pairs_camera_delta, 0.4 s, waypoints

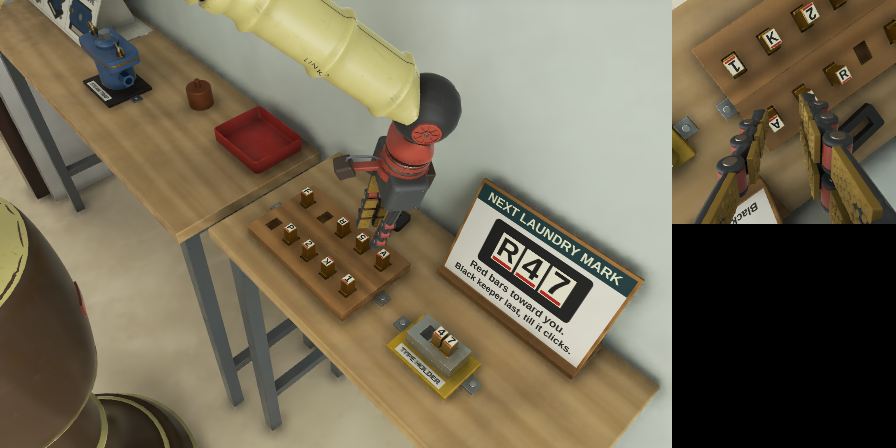R 62 8 914, -16 52 84, -18 -85 49, 28. Camera 801, 0 -67 -74

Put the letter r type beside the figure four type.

position x=-22 y=-25 z=+28 rotation rx=+4.0 ry=+5.6 rz=+35.3
